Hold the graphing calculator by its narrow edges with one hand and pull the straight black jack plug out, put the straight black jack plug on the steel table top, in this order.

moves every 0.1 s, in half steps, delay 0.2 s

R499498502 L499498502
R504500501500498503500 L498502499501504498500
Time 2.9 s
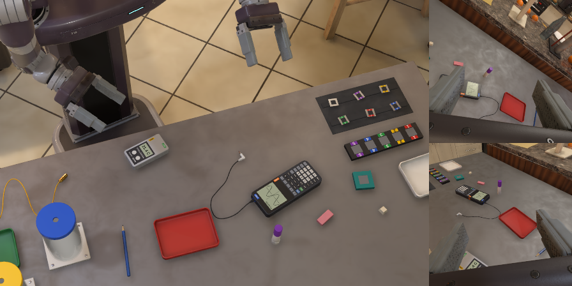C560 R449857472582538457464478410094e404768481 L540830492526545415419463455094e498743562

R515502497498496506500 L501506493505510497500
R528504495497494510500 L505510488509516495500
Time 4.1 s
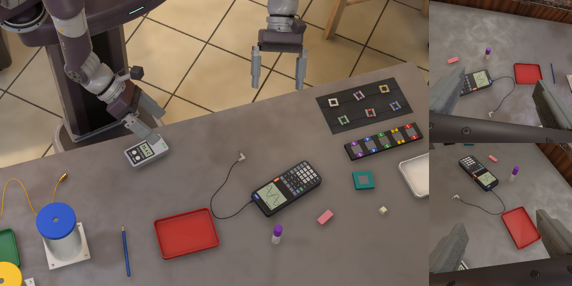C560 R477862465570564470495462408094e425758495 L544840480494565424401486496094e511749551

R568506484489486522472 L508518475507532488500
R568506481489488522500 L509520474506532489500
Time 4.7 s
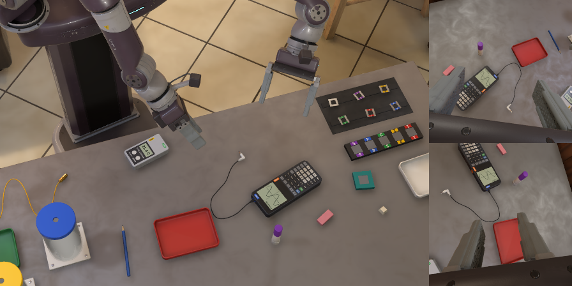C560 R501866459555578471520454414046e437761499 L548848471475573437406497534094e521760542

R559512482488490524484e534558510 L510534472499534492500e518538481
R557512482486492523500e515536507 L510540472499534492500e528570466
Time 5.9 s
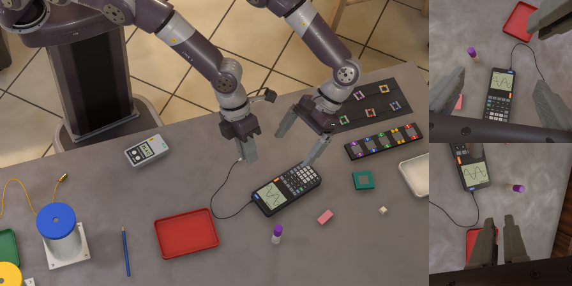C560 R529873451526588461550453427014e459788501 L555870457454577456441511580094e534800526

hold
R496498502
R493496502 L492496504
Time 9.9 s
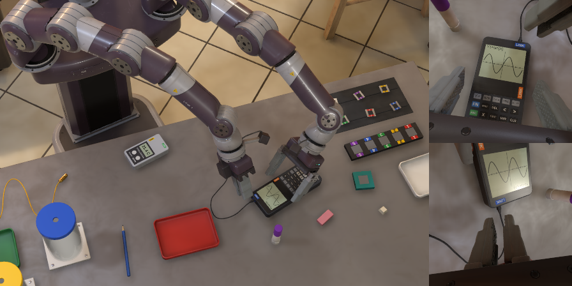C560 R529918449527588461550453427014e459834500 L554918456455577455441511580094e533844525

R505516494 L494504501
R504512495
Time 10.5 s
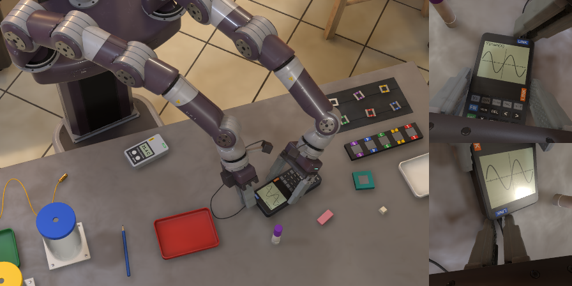C560 R532925447527588461550453427014e461842499 L553921456455577455441511580079e533847524

hold
R498502499500498500486
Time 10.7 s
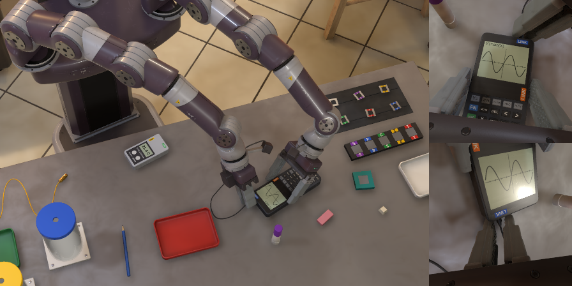C560 R532925447527588461550453427014e461843499 L553921456455577455441511580079e533847524

hold
hold
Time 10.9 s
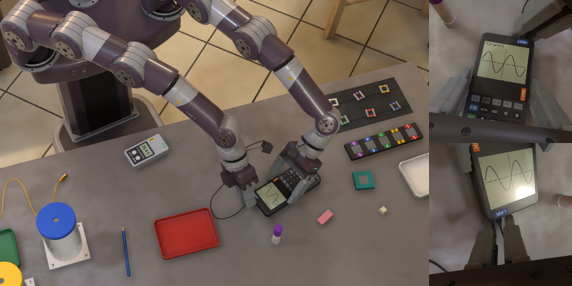C560 R532925447527588461550453427014e461843499 L553921456455577456441511580079e533847524

hold
hold
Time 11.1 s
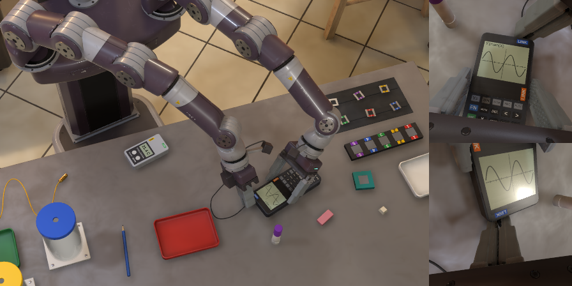C560 R532925447527588462550453427006e461843498 L553921456455577456441511580079e533847524

hold
R494500498
R491500495
R486500491
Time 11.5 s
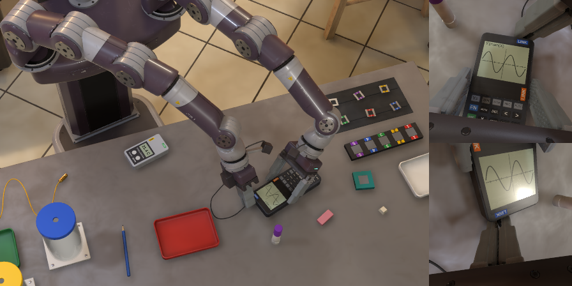C560 R532925447527588462550453428006e461843498 L553921456455577456441511580079e533847524

R481500489
R476500485 L499500502
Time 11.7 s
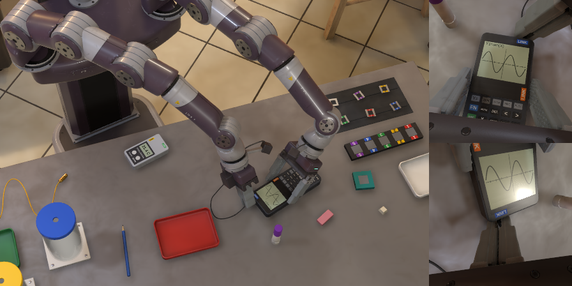C560 R532925447528588462550453428006e461842498 L553921456455577456441511580079e533847524

R476500485
R482498490
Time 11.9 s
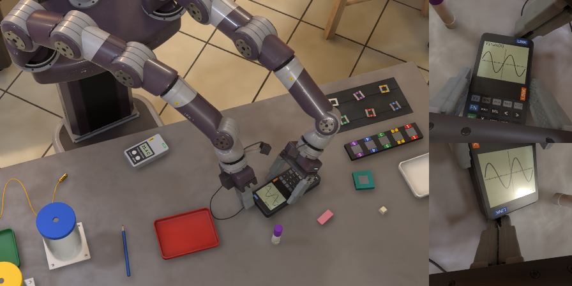C560 R531925446528588462550453428006e460841498 L553921456454577456440511580079e533847524

R487498494
R491500498
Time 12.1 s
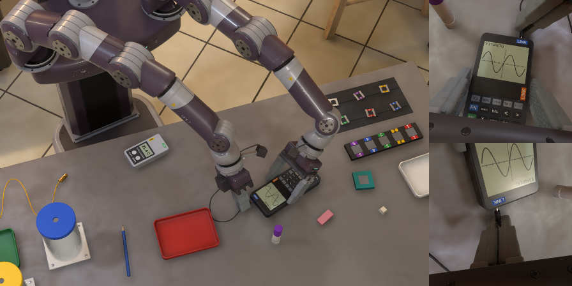C560 R528925444527588462550453427006e459840497 L553921456454577456440511580079e533848524

hold
hold
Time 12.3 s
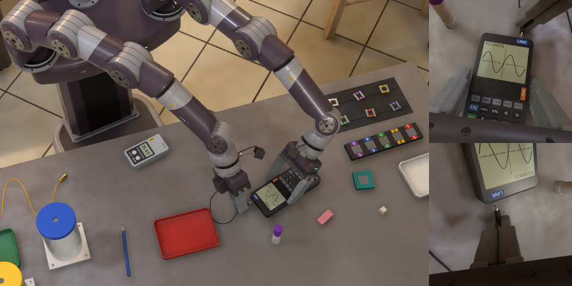C560 R527925443527588462550453427006e458839496 L553921456454577456440511580079e533847524

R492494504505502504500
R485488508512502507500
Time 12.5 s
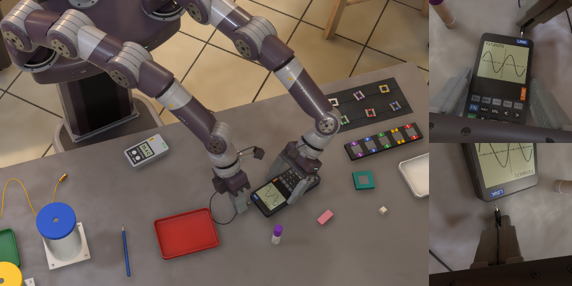C560 R527925443527588462550453428006e458839496 L553921456454577456440511580079e533847524

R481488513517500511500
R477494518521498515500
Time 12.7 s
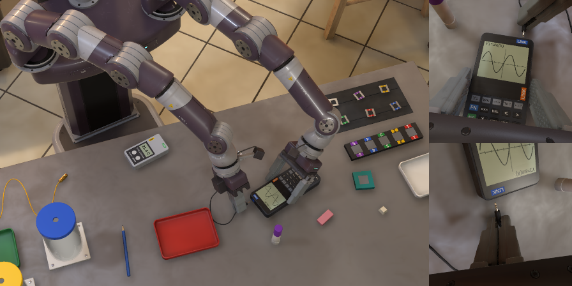C560 R526925444525590464550456426006e458839496 L553921456454577456440511580079e533848524

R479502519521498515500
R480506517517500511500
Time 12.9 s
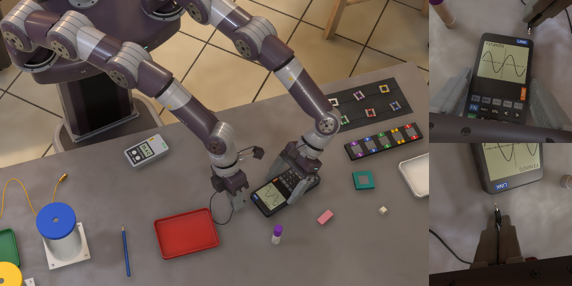C560 R524924445521593470553464423006e458838495 L553921456454577456440511580079e533848524

R484510513511500506500
R491510505
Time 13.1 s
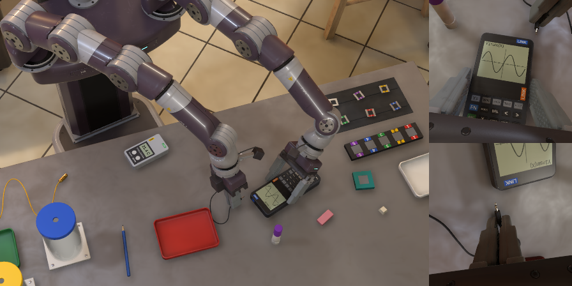C560 R522924447516596478555473421007e458840494 L553921456454577456440511580079e533847524

R494508501
hold
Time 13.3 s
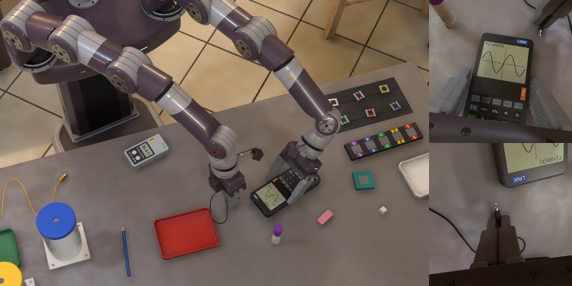C560 R520926448514597480555476420006e458841493 L553921456454577456440511580079e533847524

hold
R497498500 L497498500500500500500
hold
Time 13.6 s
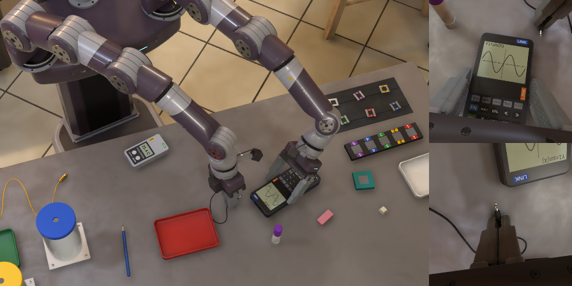C560 R520926448514597481555476420006e458841493 L553921456455577455440511580079e533848524

hold
hold
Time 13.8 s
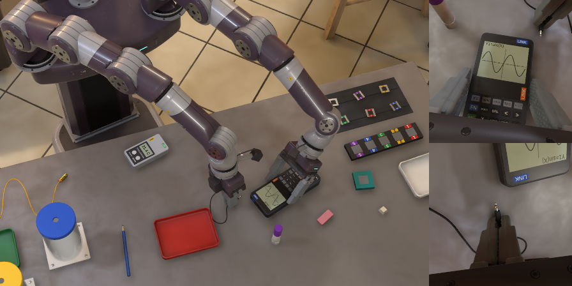C560 R520926448514597481555476420006e458841493 L553921456454577456440511580079e533848524

R499498502500500500511 L499498502498500499515
hold
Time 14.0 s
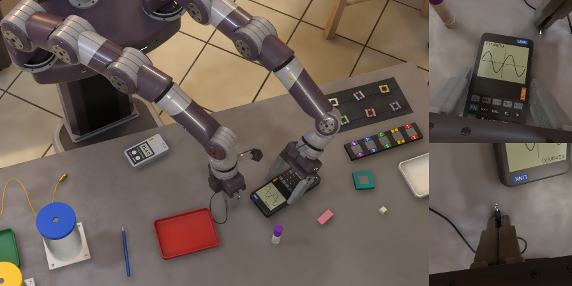C560 R520926448514597481555476420006e458841493 L553921456454577456440510580079e533848524

hold
L496496502
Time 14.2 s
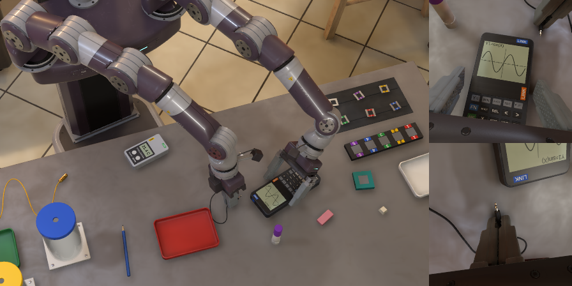C560 R520926448514597481555476420006e458841493 L553921456454577455440511580094e533848524

hold
hold
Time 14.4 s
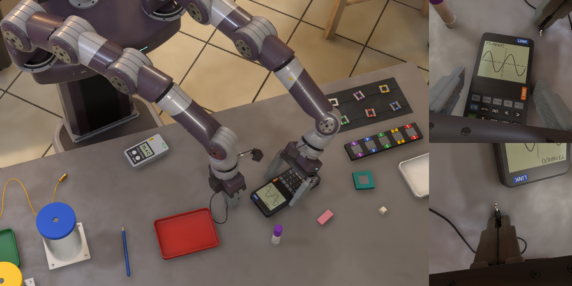C560 R520926448514597481555476420006e458841493 L553921456455577455440511580094e533847524

R493496502 L499494502
R489482507 L502484507500500497500
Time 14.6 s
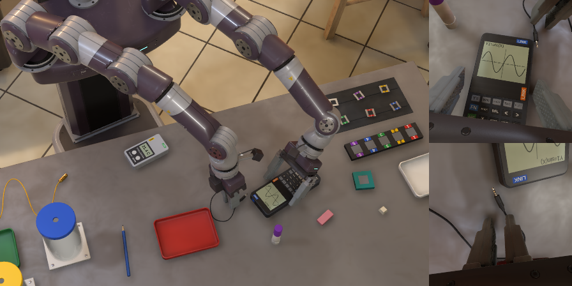C560 R521926448514597481555476420017e458841493 L553921456455577455440511580094e533847524

R487462510497500495500 L505470512
R481444513493498484500 L507454519
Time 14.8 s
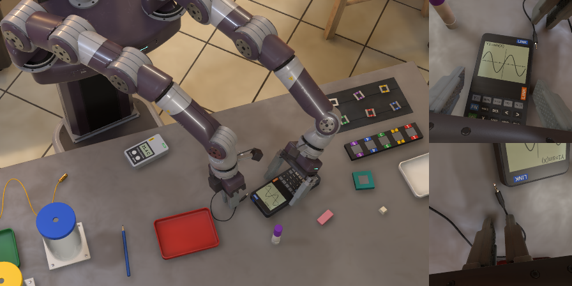C560 R520925448514597481555476420017e458840493 L553921456455577455441511580094e533847524

R474436515489496475540 L507442526
R466438516487496471540 L505434535
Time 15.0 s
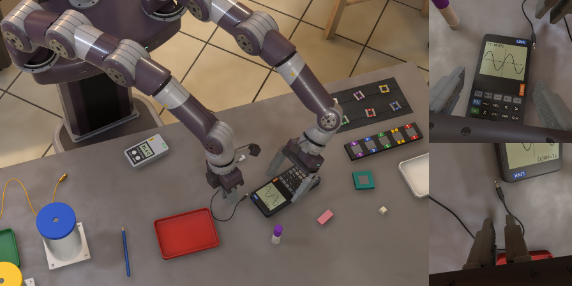C560 R519920449518596479555473421017e457834494 L554917457455577455441512580094e533843525

R460442516489496470540 L505434541
R455444517489494470540 L504440542
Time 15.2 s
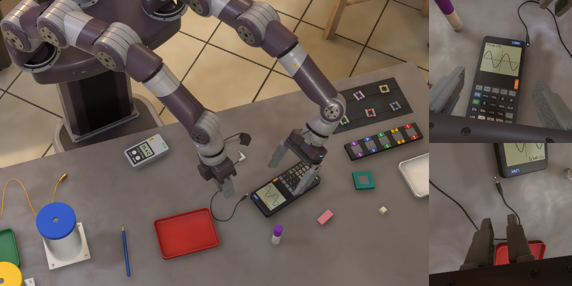C560 R516913451528592474552463423037e452822496 L555910460456577455440512579094e534837527

R453448516489496473533 L501450540
R456460513493498481500 L500462534
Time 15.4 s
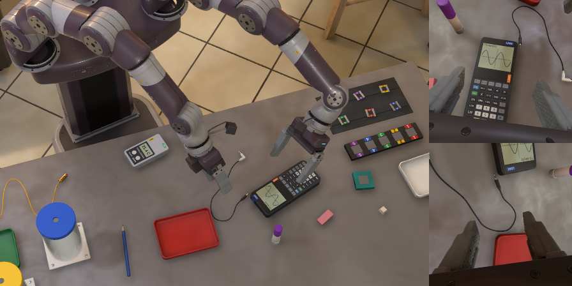C560 R511907453540587471549453426075e446812499 L556903465456577455440512579094e534829530

R464474509496498489500 L498474524
R482488503e450532526 L498488512
